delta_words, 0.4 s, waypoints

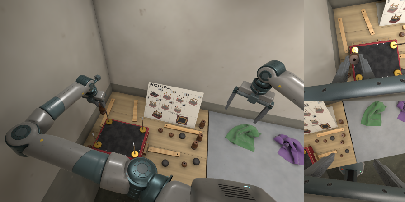R 450 661 488, 0 100 0, 82 0 -57, 128. L -298 844 670, 6 97 25, 97 0 -23, 31. Base. Camera 1176, 2 76 64, 100 -3 0

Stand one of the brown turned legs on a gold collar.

R away 1 L right 8 down 1 away 29 close 31 B500500500
